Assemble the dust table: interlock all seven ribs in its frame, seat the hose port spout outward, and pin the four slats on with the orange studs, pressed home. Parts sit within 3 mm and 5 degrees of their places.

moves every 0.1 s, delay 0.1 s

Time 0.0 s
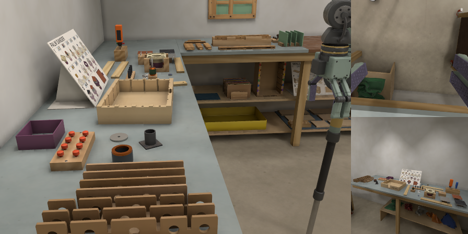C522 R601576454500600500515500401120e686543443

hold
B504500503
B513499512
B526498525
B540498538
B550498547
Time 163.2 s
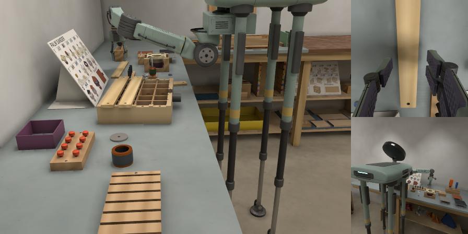C522 R420592707500600500600500499054e448539622

R500503499
R500501499
hold
hold
hold
R500508500
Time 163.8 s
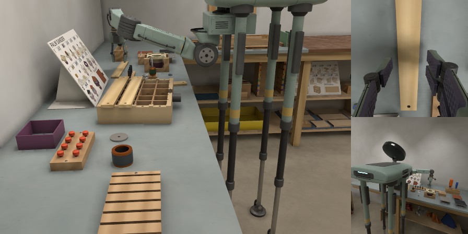C522 R420593707500600500600500499053e448540622

R499517500
R498522499
R499522499
R500517500
R500511501
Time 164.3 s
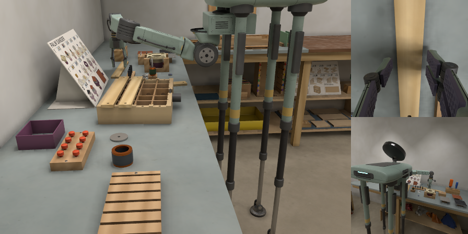C522 R419601707500600500600500499054e447544621

R500507500
R500505500
hold
hold
R500500500500500500460
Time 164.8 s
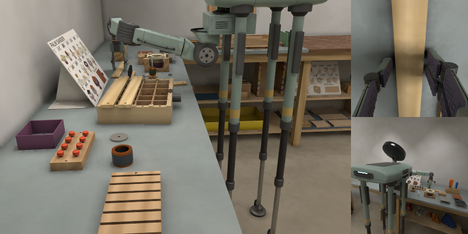C522 R419605707500600500600500499054e446546621

R500500500500500500460
R500500500500500500460
R500500500500500500460
R500500500500500500460
R500500500500500500490
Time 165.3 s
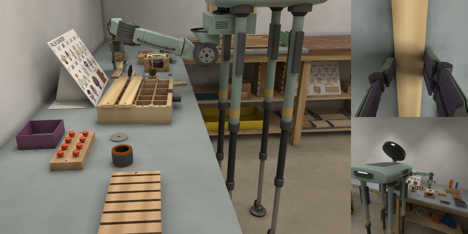C522 R419605707500600500600500499044e446546621

R500500500500500500490
R500500500500500500490
hold
hold
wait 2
R500489500
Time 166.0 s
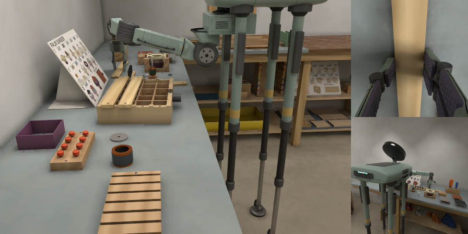C522 R419605707500600500600500499043e446546621

R500475500
R500459500
R502450498
R513451490500503500500
R524460481500505500500
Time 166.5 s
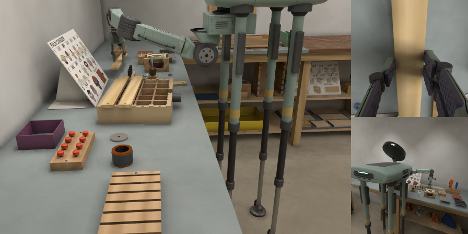C522 R420590707500600500600500499043e449539622

R533472474500507500500
R535482472500508499500
R528491477499507499500
R519496485499504499500
R510499493
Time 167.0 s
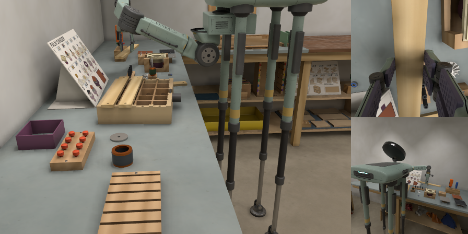C522 R434576695500600500599500487043e453530608

hold
hold
hold
B500501500
B499504502
